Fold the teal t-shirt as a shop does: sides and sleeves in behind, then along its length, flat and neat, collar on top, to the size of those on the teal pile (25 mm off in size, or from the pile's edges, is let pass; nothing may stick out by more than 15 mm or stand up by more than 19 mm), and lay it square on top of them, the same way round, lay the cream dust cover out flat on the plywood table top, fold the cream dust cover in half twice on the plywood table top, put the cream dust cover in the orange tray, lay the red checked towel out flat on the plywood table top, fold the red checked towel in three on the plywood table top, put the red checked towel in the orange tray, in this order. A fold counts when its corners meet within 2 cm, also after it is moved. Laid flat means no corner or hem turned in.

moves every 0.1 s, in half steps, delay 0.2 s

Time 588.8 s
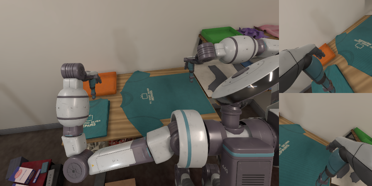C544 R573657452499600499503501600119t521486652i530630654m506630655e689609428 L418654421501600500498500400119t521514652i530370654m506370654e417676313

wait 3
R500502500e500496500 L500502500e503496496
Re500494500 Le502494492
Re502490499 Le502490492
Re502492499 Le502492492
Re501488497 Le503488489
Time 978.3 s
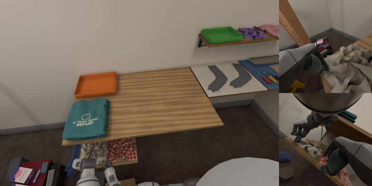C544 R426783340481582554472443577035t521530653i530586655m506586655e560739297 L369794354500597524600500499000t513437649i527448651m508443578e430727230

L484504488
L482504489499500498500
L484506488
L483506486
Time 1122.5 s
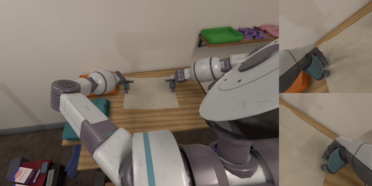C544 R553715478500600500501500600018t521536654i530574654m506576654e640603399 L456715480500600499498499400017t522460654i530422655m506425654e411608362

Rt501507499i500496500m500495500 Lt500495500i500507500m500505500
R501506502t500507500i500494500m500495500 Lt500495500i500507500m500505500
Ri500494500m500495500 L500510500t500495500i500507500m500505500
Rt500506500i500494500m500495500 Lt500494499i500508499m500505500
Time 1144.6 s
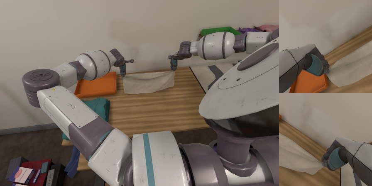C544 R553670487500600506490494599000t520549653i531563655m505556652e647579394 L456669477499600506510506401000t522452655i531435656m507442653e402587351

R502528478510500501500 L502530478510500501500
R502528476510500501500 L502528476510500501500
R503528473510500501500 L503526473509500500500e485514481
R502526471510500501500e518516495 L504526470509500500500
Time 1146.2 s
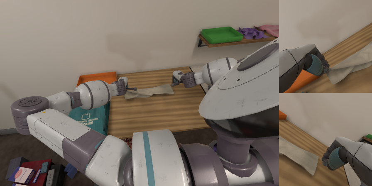C544 R555692466497595532491468594000t519553652i528563654m506561653e659598390 L458692456497595532510532406000t522452655i531435656m507442653e390606334

R503528469509500500500t503505498i504495498m499501501 L502528471510500501500
R504526470510500501500t501497500i502500500m499504502 L502526471510500501500
R501526469510500501500t501496501i500501501 L502526471510500501500
R504526470510500501500t500496500i500501500 L506526469509500500500
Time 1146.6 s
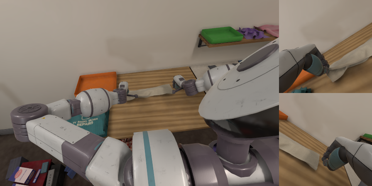C544 R556697460496592538491462592000t520552651i531564654m505562653e661604389 L458697450496592538510539408000t522452655i531435656m507442653e388611330

R504524470509500500500t501498500e503524496 L503524469509500500500e495516482
R503526469507500501500t502512495i500492496m501496498e501522497 L502524467509500500500
R501522469508500502500t504526489i499483492m501491495e501524497 L503524469510500501500
R504526466507500501500t505532485i498478489m501488494e504528495 L502526467508500502500
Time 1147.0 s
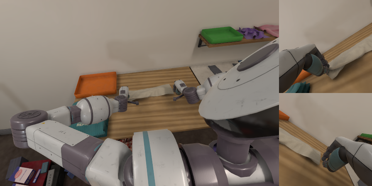C544 R556701454496590544491456589000t520550651i531564654m505564654e662609389 L459701444496589544509545411000t522452654i531435656m507442653e387615326

R503522469509500500500t504523489i497484492m501492496e503526496 L503522469508500502500
R503520469510500501500t503512494i497491496m501496498e500528496 L505520468507500501500
R503524464508500502500t502504498i498496499m502498500e502530495 L504524466507500501500
R504518466510500501500t500494502i496505502m501500500e502526495 L502518467509500500500
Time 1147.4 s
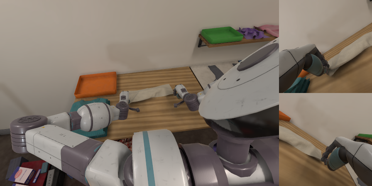C544 R557706448495587549491450586000t521562647i535556651m505562653e663615388 L460706438494587549509550414000t522452654i531435656m507442653e386619323

R504518466507500501500t499487504i498507503m500502501 L504518466507500501500
R502514467507500501500t499487504i500506503m500502501 L504516466507500501500
R504514466504500500500 L504512466505500502500
R503512464504500500500t499487503i501505502m500502501e509530488 L503512464504500500500
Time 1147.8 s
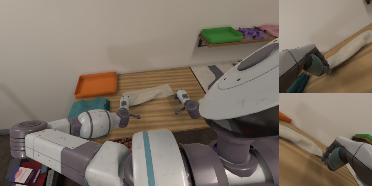C544 R558710441495584554492445583000t519560647i532562654m505563654e663620386 L461710431494584554509554417000t522452654i531435656m507442653e385622320

R502508467t498487503e514534483 L503508469504500500500
R502508471503500501500i502506502m499503502e515534482 L502508471
R504504479503500501500i501502501m499502501 L502504478
R503504485t501511496i499491496m500496498 L502504483501500502500
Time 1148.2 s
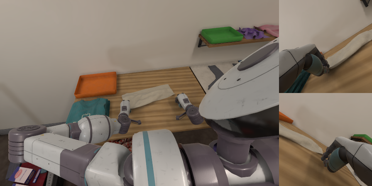C544 R558712434495583556492444582000t518548649i534566656m505564655e666627383 L461711425494582557509557418000t522452654i531435656m507442653e384623316

Rt501490502i498500500m500501500
Rt501493502i498502500m501501500
hold
Rt501498502i499501500
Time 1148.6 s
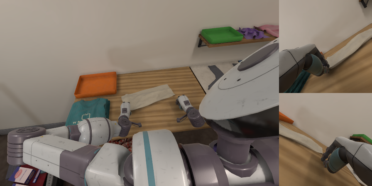C544 R558712432494582557492443582001t518544651i532565656m504565655e666628383 L461712422493582557508557418000t522452654i531435656m507442653e384624315

Ri499500500
Rt502501501i499499500
R500498500i499507500m500507500
R501492502497500499500t501498500i500513501m500511500
R503484505490500499500t501494501i500513500m500513500
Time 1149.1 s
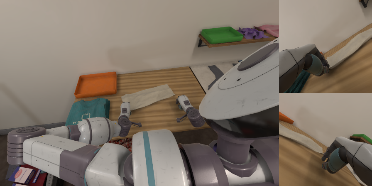C544 R558712432494582557492443582004t520542652i531567656m505566655e666628383 L461712422493582557508557418000t522452654i531435656m507442653e384624315

R503474510483500498500t501491500i500511499m501512500
R503466514477500497500t501490501i499509499m501511500
R505460520473500497500t500489500i499510499m500511500e514438504
R504458523469500497500t500489500i499511499m500511500e512428505
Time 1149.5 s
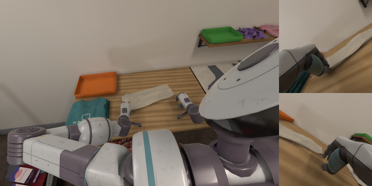C544 R559708434496587548491452587027t521534653i531582655m506582654e669622382 L461712423493582557508557418000t522452654i531435656m507442653e384624315

R501456527469500497500t500492500i500508500e507430505
R499456531473500497500e503436505
R501462534476500498500
R500462541476500498500
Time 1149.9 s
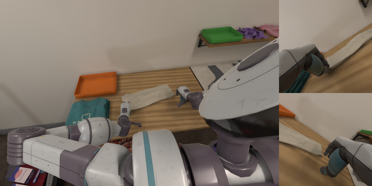C544 R560700438497596529490471595049t521524653i530593655m506593654e670609383 L461712422493582557508557418000t522452654i531435656m507442653e384624315

R500464546473500497500
R500466548476500498500
R499470547478500498500e479456512
R500476541480500497500e479460512
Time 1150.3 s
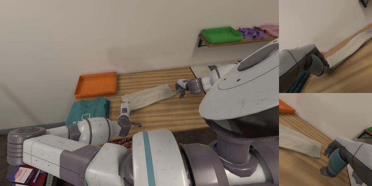C544 R559692446499599512490488599050t521523653i530593655m506593654e668599385 L461712423493582557508557418000t522452654i531435656m507442653e384624315

R499480535486500499500e483470510
R499488523490500499500
R500494512
hold
